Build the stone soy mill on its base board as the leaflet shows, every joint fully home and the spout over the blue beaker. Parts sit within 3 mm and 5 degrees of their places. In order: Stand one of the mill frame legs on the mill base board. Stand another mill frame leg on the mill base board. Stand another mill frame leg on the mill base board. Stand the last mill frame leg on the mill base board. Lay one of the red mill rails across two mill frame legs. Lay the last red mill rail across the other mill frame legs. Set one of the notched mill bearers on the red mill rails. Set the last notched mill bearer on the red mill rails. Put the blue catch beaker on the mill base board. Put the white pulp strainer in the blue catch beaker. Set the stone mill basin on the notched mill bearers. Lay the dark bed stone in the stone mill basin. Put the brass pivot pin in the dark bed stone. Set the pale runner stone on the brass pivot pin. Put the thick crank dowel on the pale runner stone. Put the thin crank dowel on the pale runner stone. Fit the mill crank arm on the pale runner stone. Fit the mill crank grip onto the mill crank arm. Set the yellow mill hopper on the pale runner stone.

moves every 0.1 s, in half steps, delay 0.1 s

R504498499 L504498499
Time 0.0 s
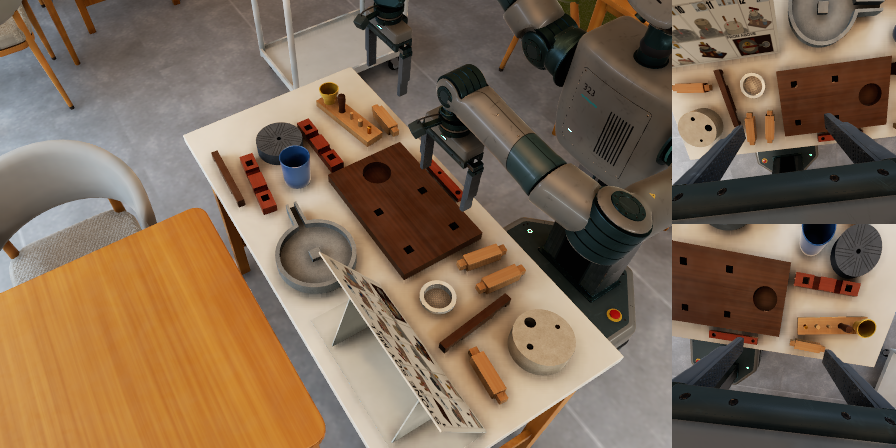C554 R525750540500600500448500586128e564675615 L551747447500600500449500586128e603693381

hold
R503498501
R502496506
R501496508500502500500
R502496512498504501500
R502496516498506501500e509506512
R503496520498506501500e512506515
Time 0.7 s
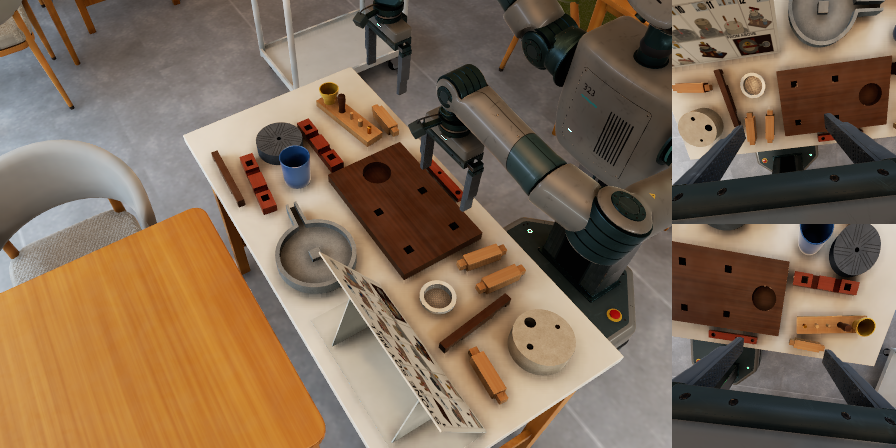C554 R525750542500600499450501587128e565677617 L551747447500600500449500586128e603693381

R502496523498508501500e515506516
R503496525498508501500e513512518
R503496529498508501500e517516521
R503498531498508501500e517518523
R504498533498510501500e519522527
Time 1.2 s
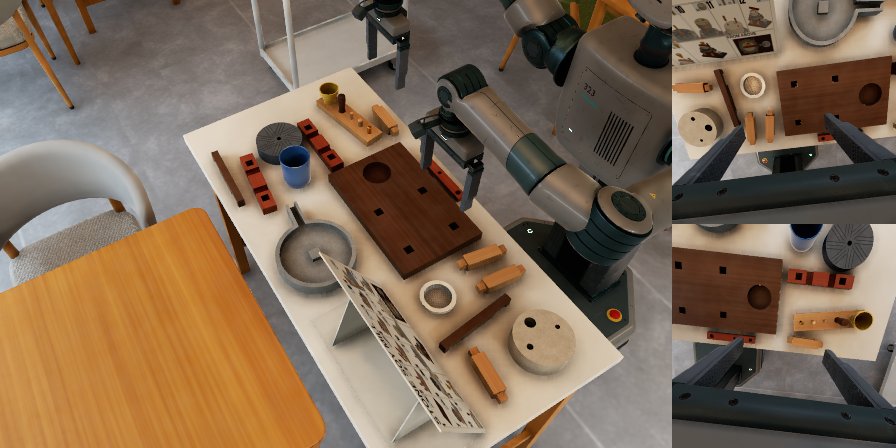C554 R525749547500600497454502589128e569679622 L551747447500600500449500586128e603693381

R505500535497510499500e520524529
R507502534496512500500e520530531
R507504534496510500500e518534530
R508506533496510500500e518538530
R508508533495510498500e515542528
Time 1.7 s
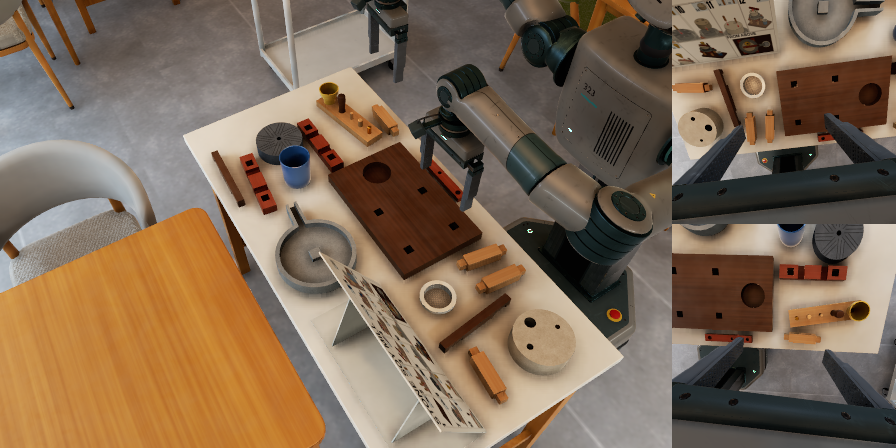C554 R525750554500600494461506592128e573686628 L552747447500600500449500586128e603693381

R510510531495510498500
R509512529494510496500
R509514524494508496500e509548524
R510516520494508496500e504554522
R508518516494506496500e502560523
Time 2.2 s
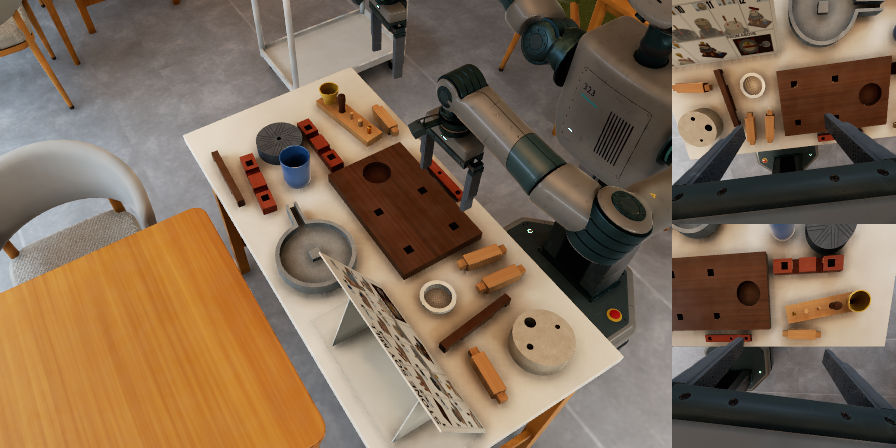C554 R527753559502599489467511594128e577695634 L552747447500600500449500586128e603693381

R509520512494504496500e496564519
R507520508494504496500e492562514
R510522503494502496500e488562509
R507520497494500496500e485560506
R505520492494498496500e479562502
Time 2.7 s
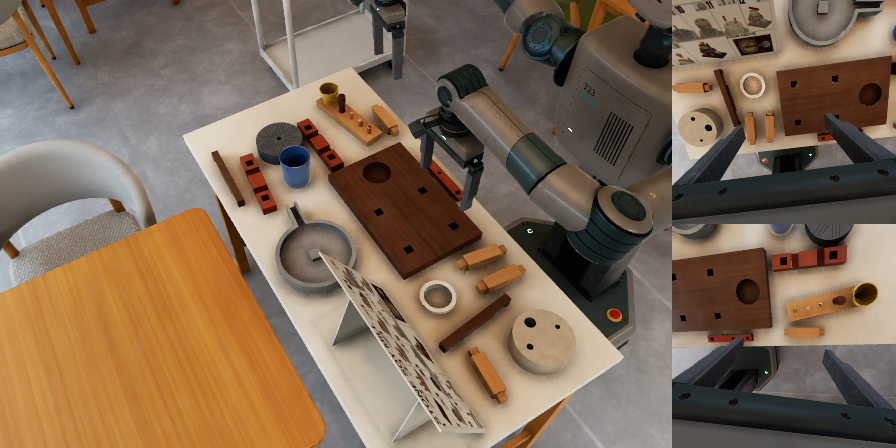C554 R528757561504599484470516594128e577707637 L551747447500600500449500586128e603693381

R504518488496498495500e473562497
R502516484496498495500e470562494
R503514480496496495500e466558489
R502512478497494497500e465552488
R501510474499492498500e461544483
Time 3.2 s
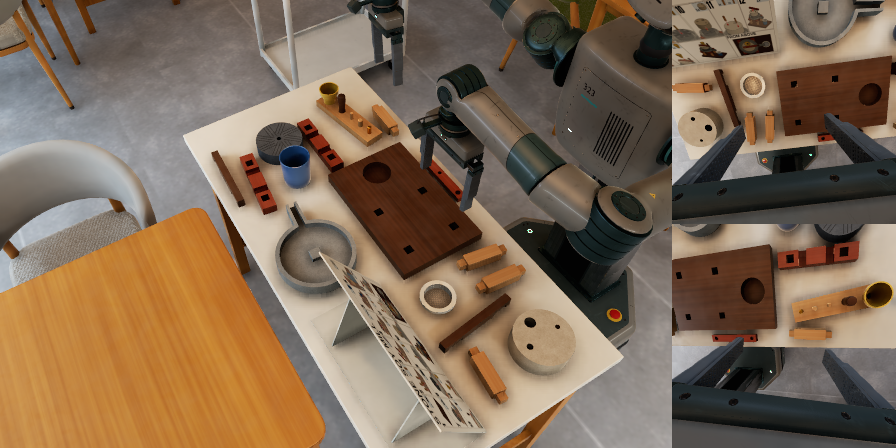C554 R528761558508598481469521593128e572718636 L551747447500600500449500586128e603693381

R500508472500492500500e457536478
R497504471502492499500e457534476
R497500471502492499500e458528473
R497498469503490501500e457524472
R497496471504490500500e457518472
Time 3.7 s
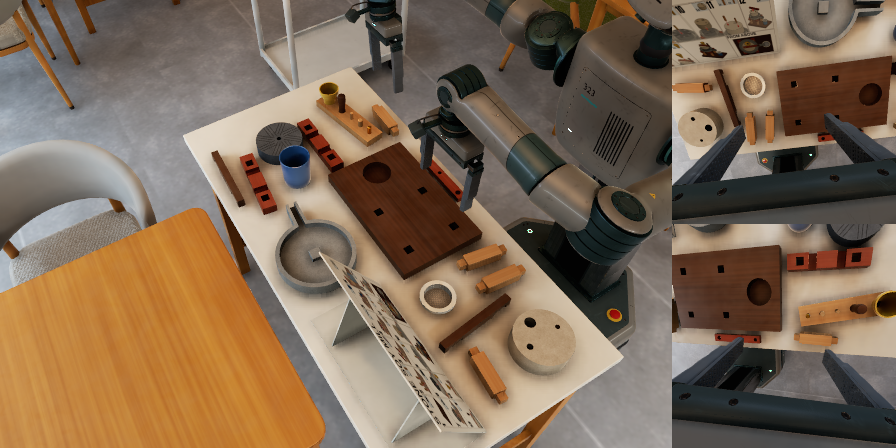C554 R527762552510598482464520591128e564724632 L551747447500600500449500586128e603693381

R496492472505490502500e458510469 Le497498503
R494490472505490502500e460508468
R494486472506490504500e460500468 Le499504503
R494484472507490506500e462496468
R493482477508492505500e467490470
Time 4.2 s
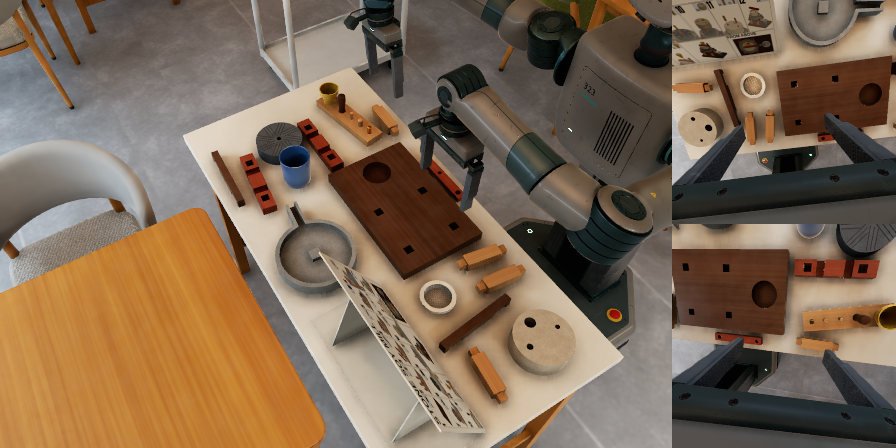C554 R525761547509599486457516589128e556725626 L551747447500600500449500586128e603693381

R494480479508492505500e467486470
R495480481508494505500e470484471
R495480482508494505500e473482474
R494480485509494507500
R495480487508494505500
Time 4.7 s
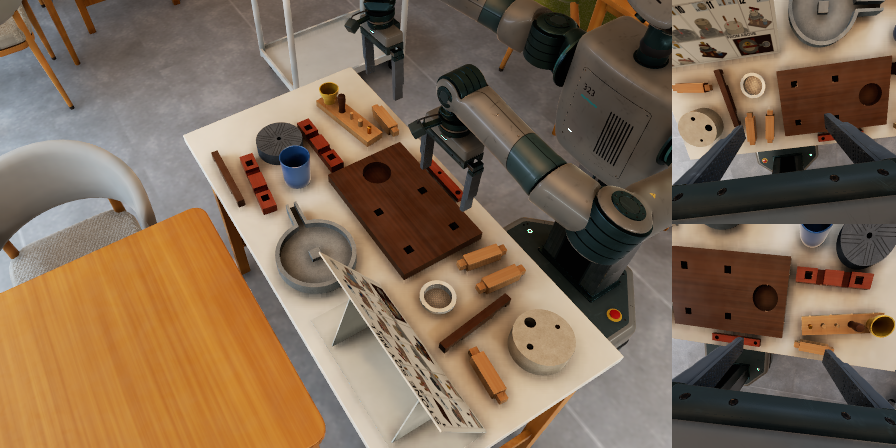C554 R524758543506600492453510588128e551722621 L551747447500600500449500586128e603693381

R496480489507496506500e481482477
R496480489507496506500e482484481
R497480493507496506500e485484482
R498482494507496506500e488482485
R498484494
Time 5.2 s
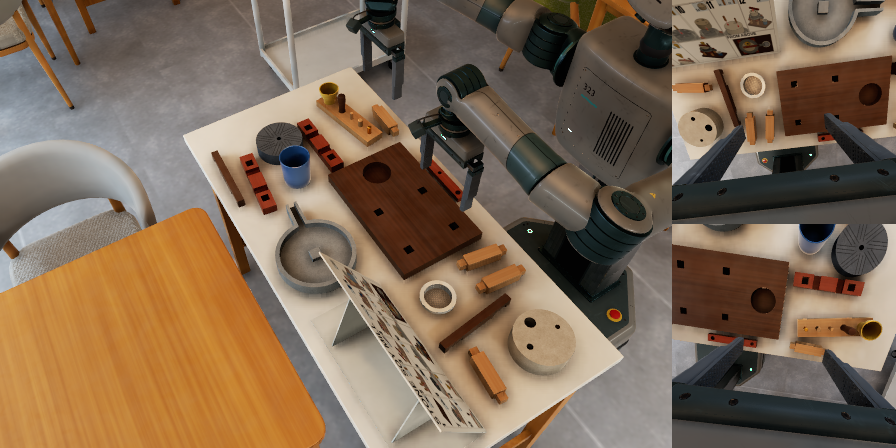C554 R522754542502600497450503586128e547719617 L551747447500600500449500586128e603693381

R499486496504498505500
R500488496
R501492497503498503500
R501494497
hold
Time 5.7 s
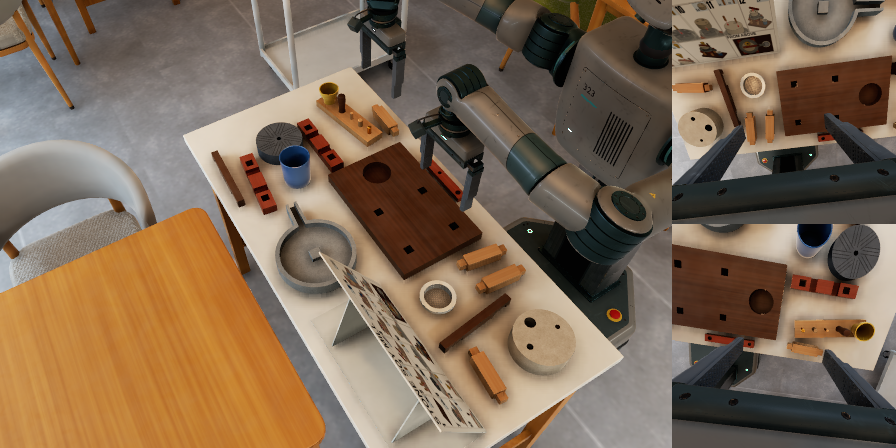C554 R522753541500600500449500586128e546717616 L551747447500600500449500586128e603693381

hold
R504496499
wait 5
R504496499
R506496500
hold
hold
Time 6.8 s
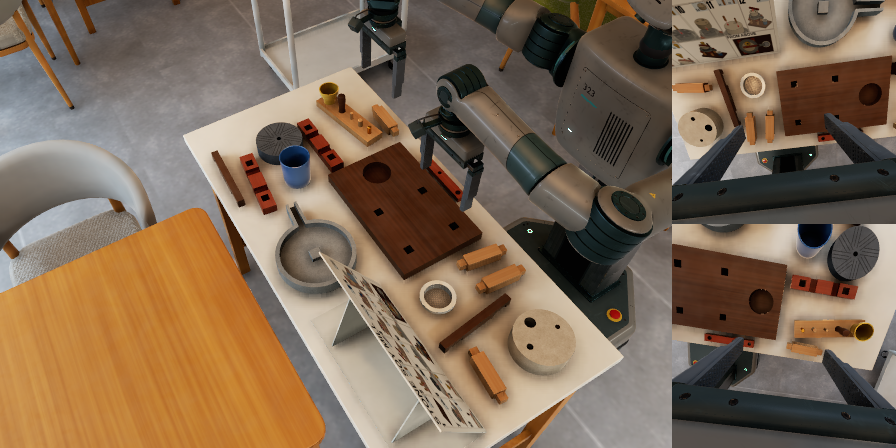C554 R522752541500600500448500586128e546717615 L551747447500600500449500586128e603693381

hold
hold
L513522489504502494496
L523550476507504484471
L536590467515506471500
L548618462519510461466
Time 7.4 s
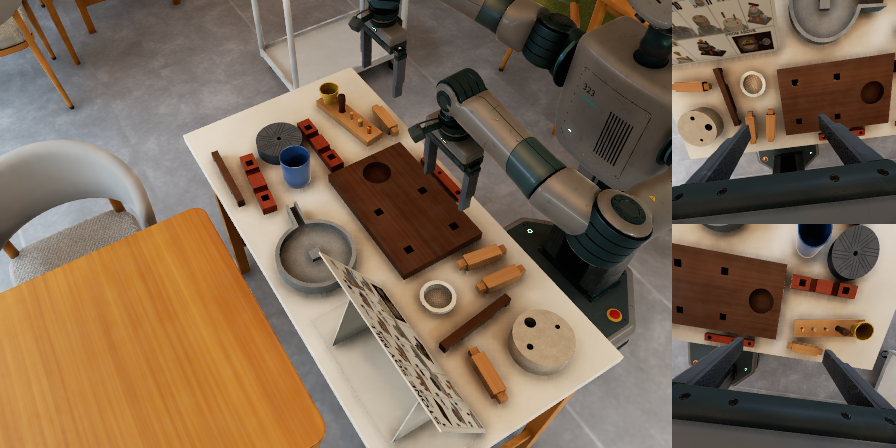C554 R522752541500600500448500586128e546717615 L553751445505600502450501587099e603699378

L554640468526512449500
L559652475527514442490e487638483
L559656486530514439500e485620499
L557656491528514440500e480618516
L549644498527512447500e481614524
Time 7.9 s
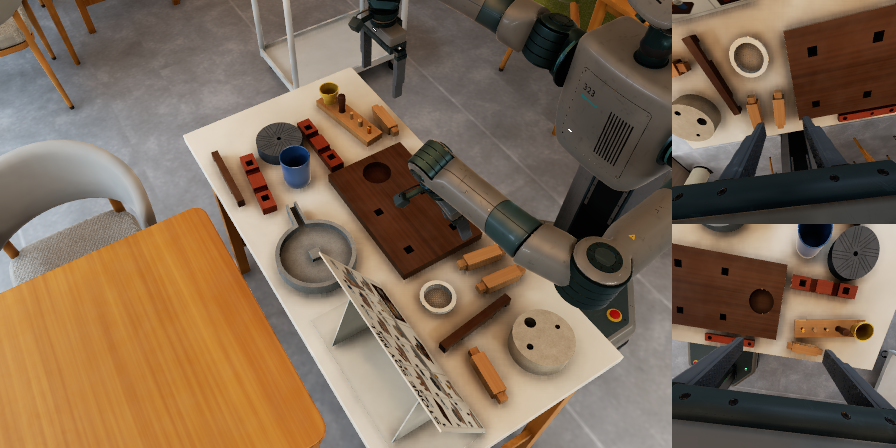C554 R522752541500600500448500586128e546717616 L563779440540590517458502591060e601723374

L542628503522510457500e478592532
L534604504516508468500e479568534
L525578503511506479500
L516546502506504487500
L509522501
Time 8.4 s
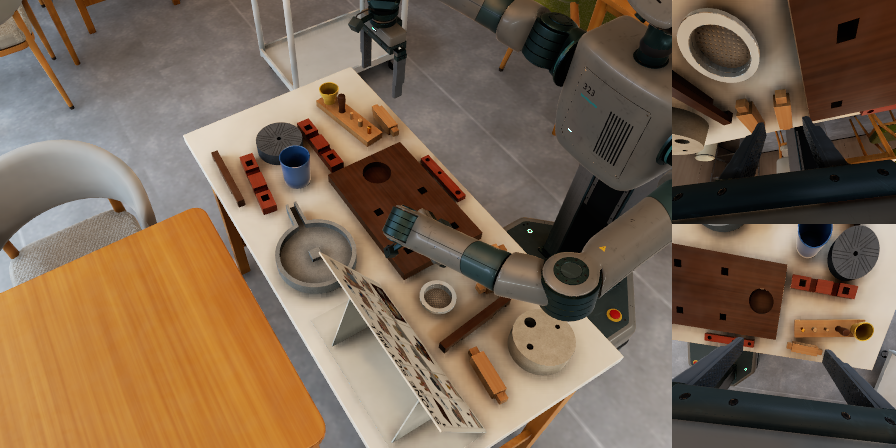C554 R522752541500600500448500586128e546716616 L570802441564573525464500593060e598738379

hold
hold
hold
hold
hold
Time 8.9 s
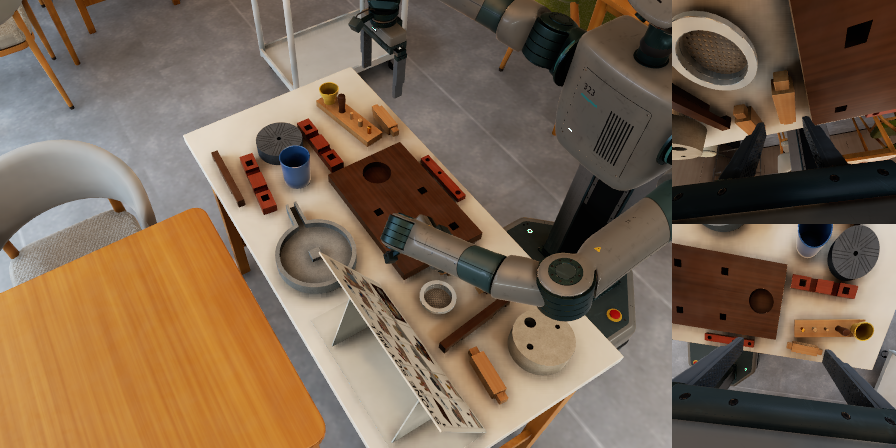C554 R522752541500600500448500586128e546716616 L571804441565572525465500593060e598739380

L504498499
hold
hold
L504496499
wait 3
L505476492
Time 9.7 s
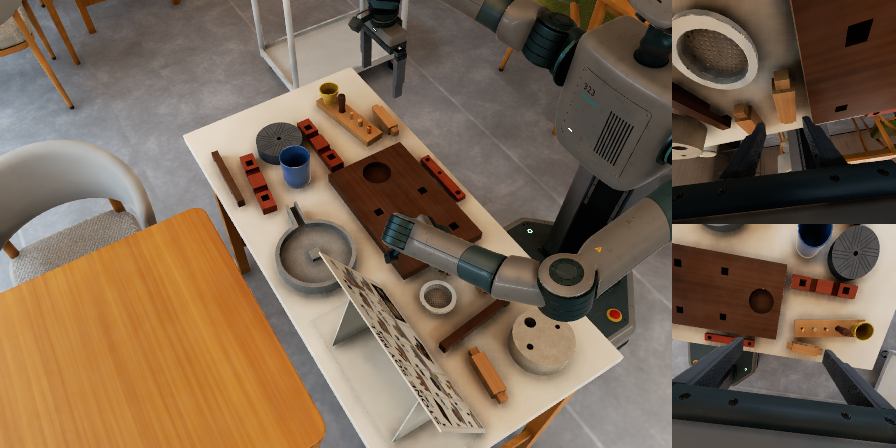C554 R522752541500600500448500586128e546716616 L571804441565572525464500593060e598739380

L511458479500498500489
L521450449501496502500
L535460424501492502500e546460435
Re499498496 L544488413500492500500e550464436
L545516421500492500500e547480443
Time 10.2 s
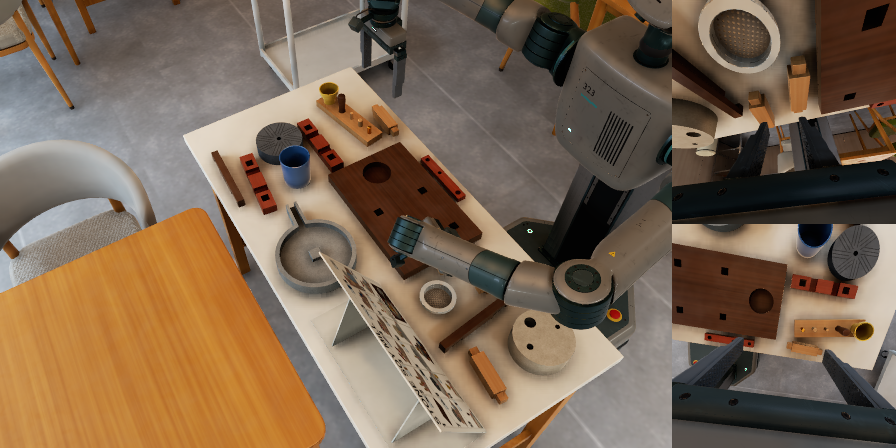C554 R522752541500600500448500586128e546717616 L575797431564572527462500592049e605733370

L539536446e538504460
L530544471500496500500e525520475
L519534488e508522493
Le500512500
hold
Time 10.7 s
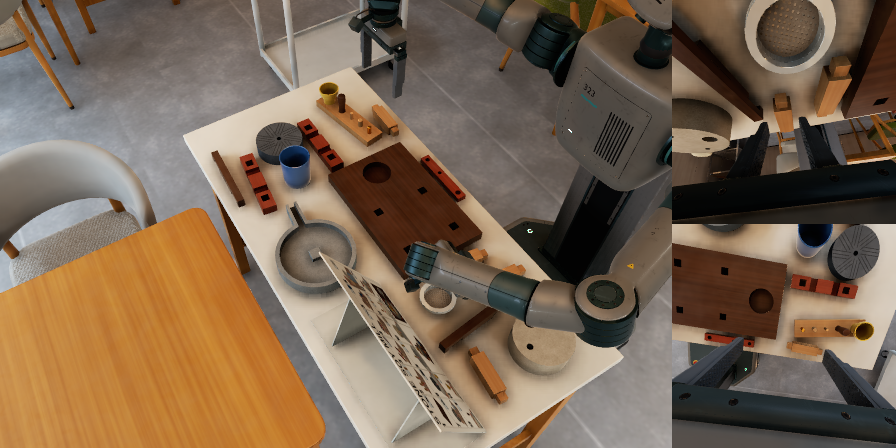C554 R522752541500600500448500586128e546716616 L580803424563572529459500591049e610734365

R504498499 L504502499500500500500
hold
L502498499
L510508505
L524524512
L539540517
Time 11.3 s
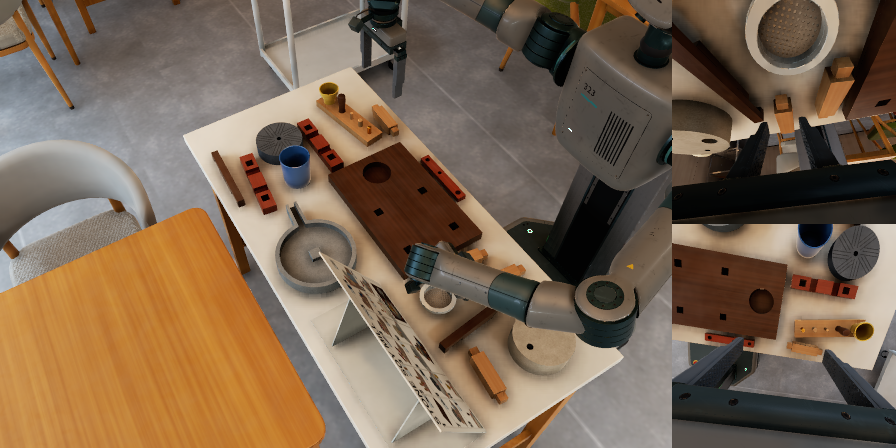C554 R522752541500600500448500586128e546716616 L581805425563572529459500591049e611735365

L549550522
L549550522
L544544520
L531532514
hold
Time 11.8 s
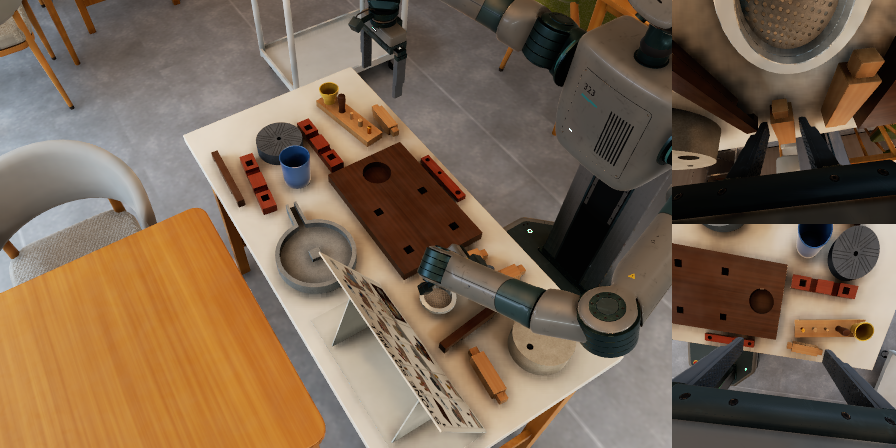C554 R522752541500600500448500586128e546716616 L590815429563572528459500591049e614741362

hold
L504502500
hold
L504500499500500500460
L504498499500500500460
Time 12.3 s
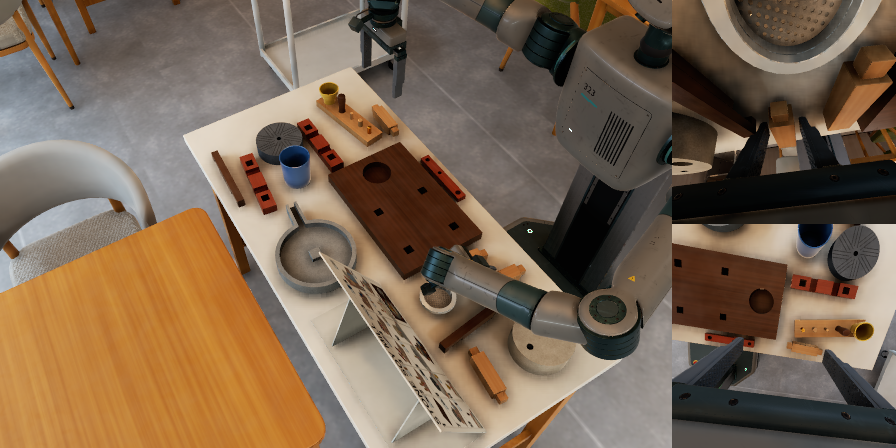C554 R522752541500600500448500586128e546716616 L590815429563572529459500591035e614741362

L502498499500500500466
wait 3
L502474499
L500448500500498504500e500462494
L491420504492498518500
L479404506483498534500
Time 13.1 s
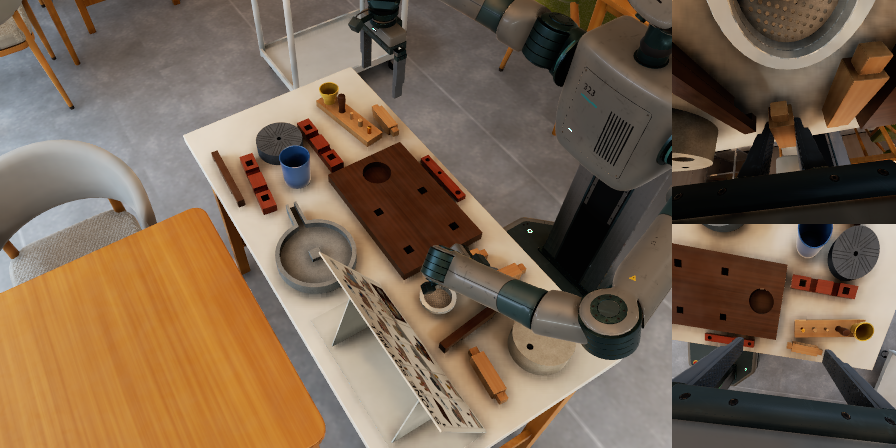C554 R522752541500600500448500586128e546716616 L590811429562573529459500591031e614736361

L460400513476498548500
L445406519470496556500
L432418524468496562500e493386516
L423430529469496565500e485392529
L416442532469496565500
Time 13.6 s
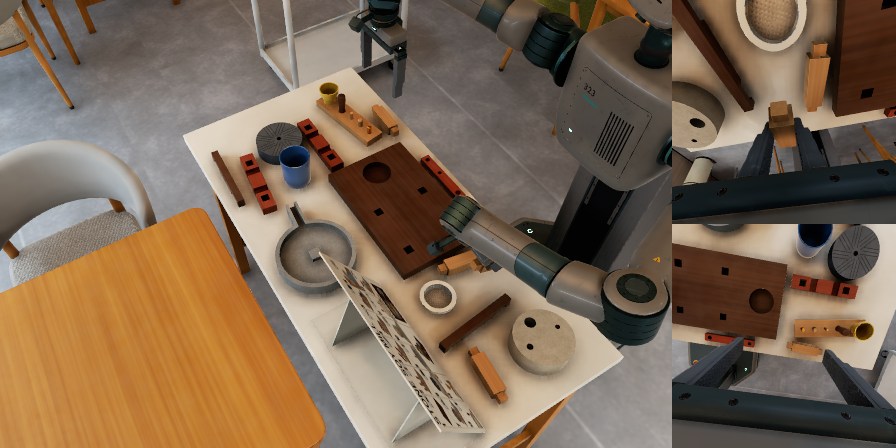C554 R522752541500600500448500586128e546716616 L580794432533593514457502590031e615714361

L412450534467496566500
L409458535467496566500
L405464537467498566500
L402472540468498568500
L400478541468498568500
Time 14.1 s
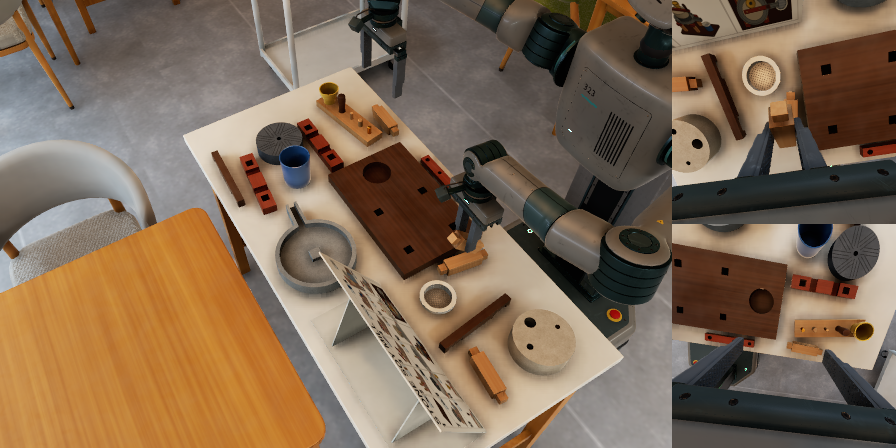C554 R522752541500600500448500586128e546716616 L562785439489599492453503588031e608699373

L397486544468496568500
L399498543467496566500
L407514542470498561500e427510616
L420530537473498553500
L444542528479500540500
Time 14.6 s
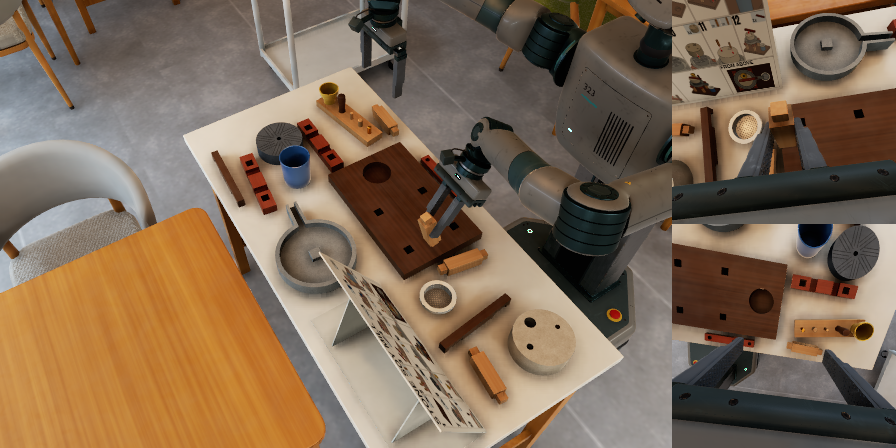C554 R522752541500600500448500586128e546716616 L542785447449581471451501587031e595697393

L467546515487500528500
L485534506
hold
hold
hold
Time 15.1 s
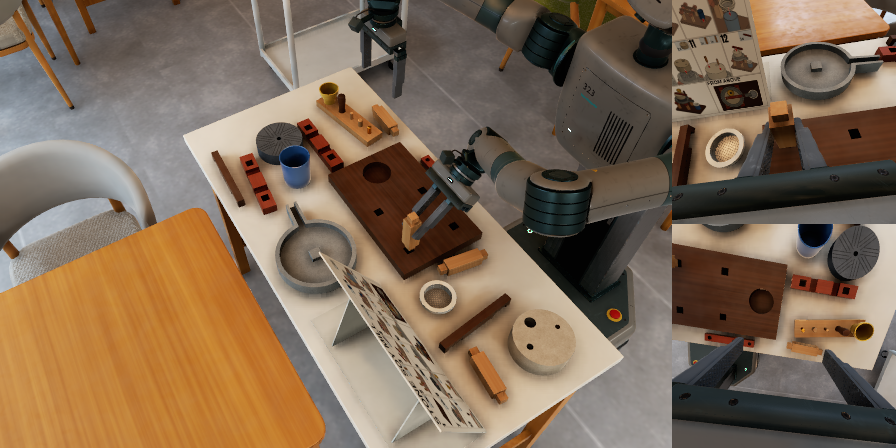C554 R522752541500600500448500586128e546716615 L536792450438570465451499587031e590703400

hold
L504500499498500501500
L502504499498498501500
L502508499
L502510499
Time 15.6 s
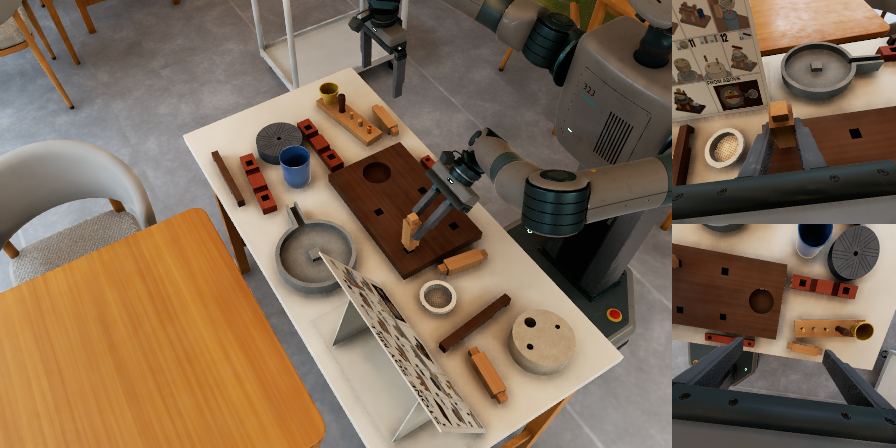C554 R522752541500600500448500586128e546716616 L536793450438569464450500587031e589703401

L502512499
L502512499
L503514501
L503514501
L504514500
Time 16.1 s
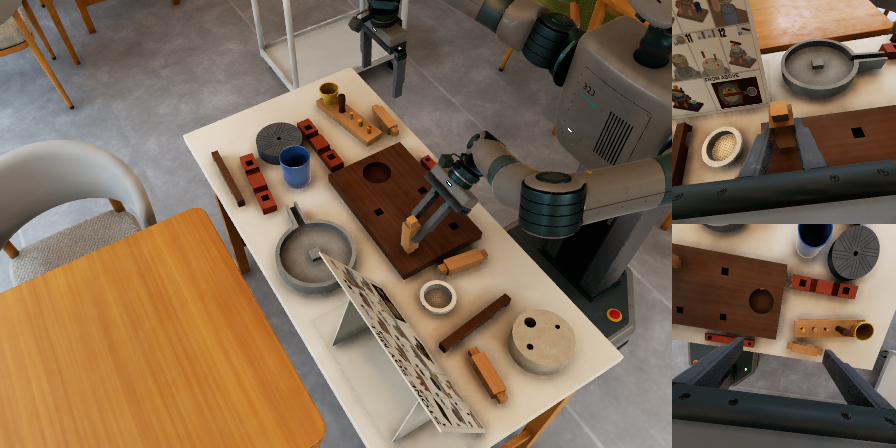C554 R522752541500600500448500586128e546716616 L535796450438569464450500586031e588706402

L504514500
L504514500
L504514500
L504514500
hold
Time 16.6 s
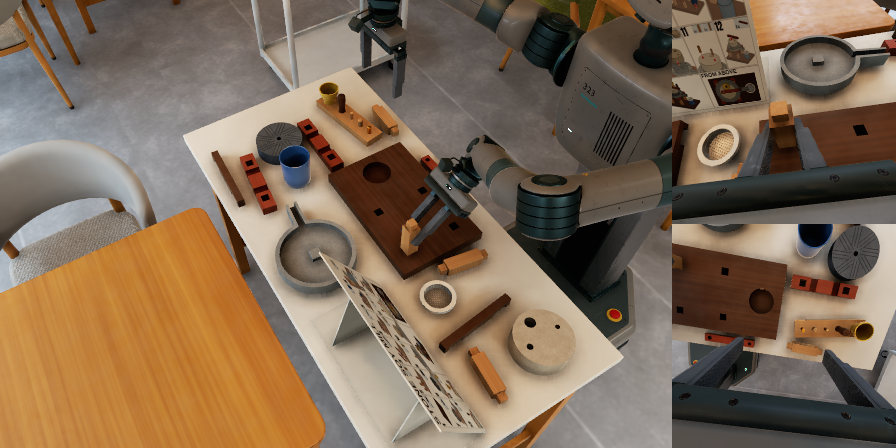C554 R522752541500600500448500586128e546716616 L535799450437569464450500587031e588708402

hold
L504504499
hold
hold
R502504521499512496500 L502502499500500500510
R500510545498524490487 L502498499500500500519
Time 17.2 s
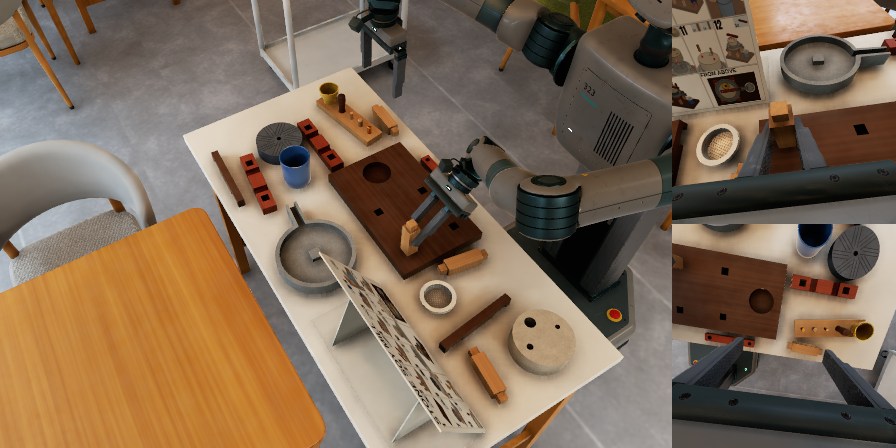C554 R522752541500600500449500586128e546716616 L536799450437569464450500587041e588709402

R502522572496540484500
R501528587494550479479 L505490502
R504536593493558477500 L518480508
R503542591493564475479 L532464516
R505546586494566472500 L550442524
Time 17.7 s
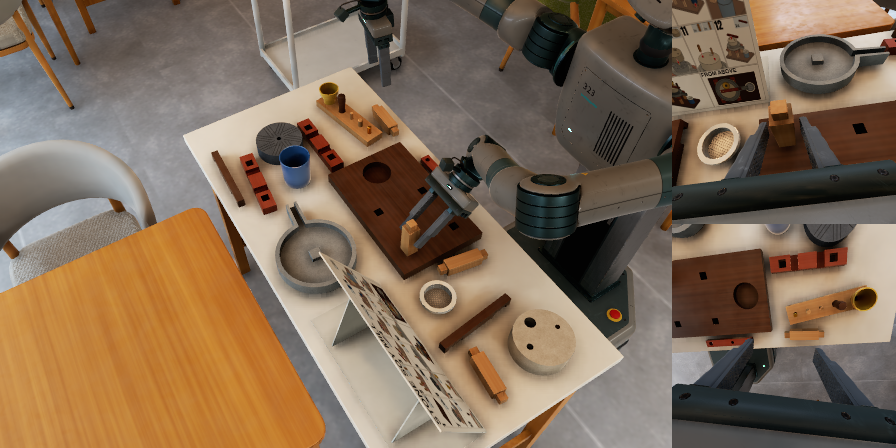C554 R522758557513599493481509598075e558722627 L537797451437569464450500587050e588707403

R505550580494568472482 L565424524503500497500
R505554573494568472500 L581414494508500486500
R506558566494568472491 L592414454514500475500
R505562558492566473500 L598426409519498467500
R505566552492566473500 L597444379524498461500
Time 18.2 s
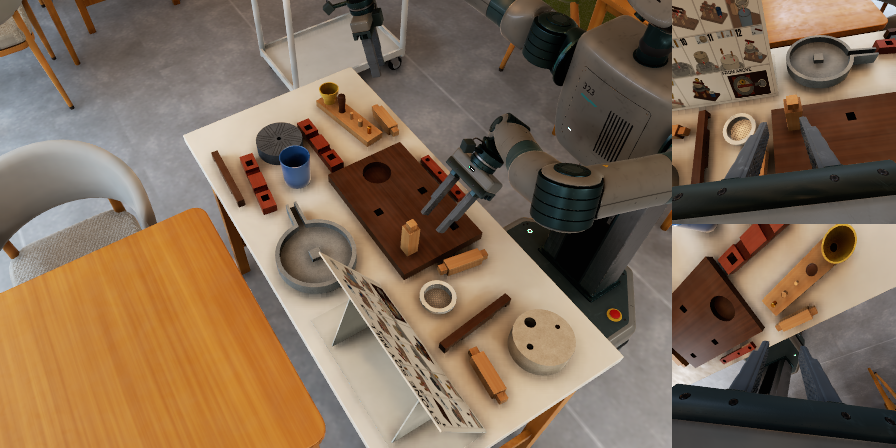C554 R522770572526594479529513595048e570726636 L552782448444577468450500587050e596694392

R505574545492568473500e554514529 L595462363524498457500
R505580541494568472500e549516522 L592476355527500453500
R506588532494568474500 L588484350527500453500
R507594523494566474500 L585490347529500452500
R506594510493560477500 L582496346528500455500e664528379
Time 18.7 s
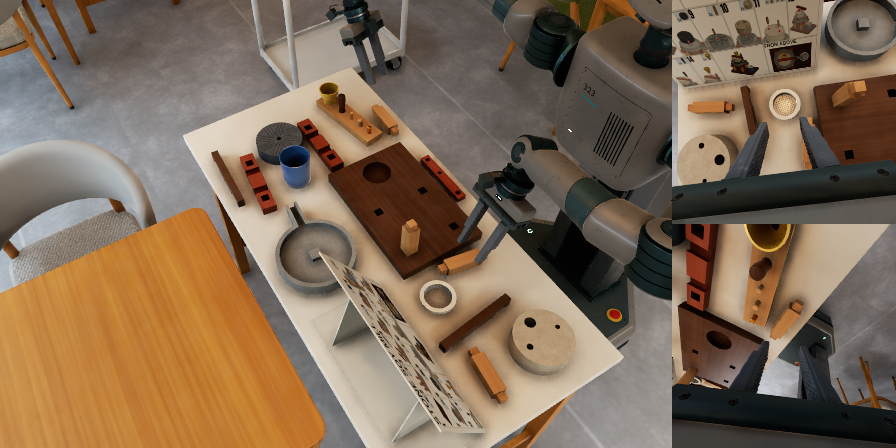C554 R523786579530587461570508571048e580729641 L570777420471594483450500587050e627692358

R506590504494554479500 L579498348527498458500
R506578498496542484500 L570500359522498464500
R505564496498534488500e510508503 L563502375518500468500
R505540496 L551502399512500476500
R503520497 L539502423508500482500
